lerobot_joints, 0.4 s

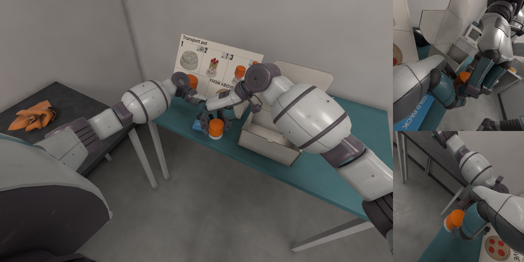R joints 69 14 -66 91 79 -74 -35, 579 200 131, -1 -1 -100, -21 98 0, 49, tips 21 22 153, 34 91 155, 9 91 154. L joints 44 43 -36 78 118 -83 -17, 587 206 90, -68 -55 -48, -64 77 1, 30, tips 21 -23 153, 22 -93 154, 9 -54 82. Torso joints 549. Base. Head 29 50. Camera 123 37 673, 56 31 -77, 48 -88 0
{"right_j1.pos": 68.8, "right_j2.pos": 13.9, "right_j3.pos": -66.2, "right_j4.pos": 91.4, "right_j5.pos": 79.2, "right_j6.pos": -73.5, "right_j7.pos": -35.4, "right_grip.pos": 41, "right_thumb_x.pos": 21.1, "right_thumb_y.pos": 22.1, "right_thumb_z.pos": 153.2, "right_index_x.pos": 33.7, "right_index_y.pos": 91.2, "right_index_z.pos": 154.7, "right_middle_x.pos": 9.1, "right_middle_y.pos": 91.1, "right_middle_z.pos": 154.4, "left_j1.pos": 43.7, "left_j2.pos": 42.9, "left_j3.pos": -35.9, "left_j4.pos": 78.2, "left_j5.pos": 118.2, "left_j6.pos": -83.4, "left_j7.pos": -17.0, "left_grip.pos": 26, "left_thumb_x.pos": 21.4, "left_thumb_y.pos": -22.8, "left_thumb_z.pos": 153.2, "left_index_x.pos": 22.4, "left_index_y.pos": -93.1, "left_index_z.pos": 154.4, "left_middle_x.pos": 8.7, "left_middle_y.pos": -54.1, "left_middle_z.pos": 82.5, "t1.pos": 548.6, "forward.pos": 0.0, "left.pos": 0.0, "turn_left.pos": 0.0, "pan.pos": 28.8, "tilt.pos": 50.5}

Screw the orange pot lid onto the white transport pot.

{"right_j1.pos": 65.2, "right_j2.pos": 16.7, "right_j3.pos": -66.5, "right_j4.pos": 102.1, "right_j5.pos": 55.3, "right_j6.pos": -69.9, "right_j7.pos": 3.4, "right_grip.pos": 28, "right_thumb_x.pos": 24.7, "right_thumb_y.pos": 57.2, "right_thumb_z.pos": 144.2, "right_index_x.pos": 31.3, "right_index_y.pos": 71.8, "right_index_z.pos": 150.0, "right_middle_x.pos": 8.7, "right_middle_y.pos": 75.5, "right_middle_z.pos": 149.4, "left_j1.pos": 30.9, "left_j2.pos": 50.1, "left_j3.pos": -29.5, "left_j4.pos": 92.1, "left_j5.pos": 117.4, "left_j6.pos": -59.9, "left_j7.pos": -6.7, "left_grip.pos": 13, "left_thumb_x.pos": 24.6, "left_thumb_y.pos": -56.6, "left_thumb_z.pos": 145.0, "left_index_x.pos": 27.1, "left_index_y.pos": -59.4, "left_index_z.pos": 145.4, "left_middle_x.pos": 8.8, "left_middle_y.pos": -55.1, "left_middle_z.pos": 79.4, "t1.pos": 549.5, "forward.pos": -0.1, "left.pos": 0.0, "turn_left.pos": 0.0, "pan.pos": 28.8, "tilt.pos": 50.5}
